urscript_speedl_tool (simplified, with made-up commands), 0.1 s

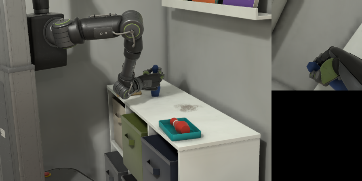R 71 429 1982, 19 -20 96, 98 12 -17, 22, tips 16 31 112, 25 69 114, 7 68 114, -12 48 55, -26 46 50. Camera 546, -1 25 97, 100 4 0

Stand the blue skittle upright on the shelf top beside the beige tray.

speedl(in_tool([0.000, 0.000, 0.000, 0.00, 0.00, 0.00]), a=5)
rq_move(228)
set_thumb([-0.017, -0.061, 0.011])
set_index([-0.001, 0.036, 0.001])
set_middle([-0.010, 0.024, 0.003])
set_ring([0.000, 0.000, 0.000])
set_little([0.000, 0.000, 0.000])
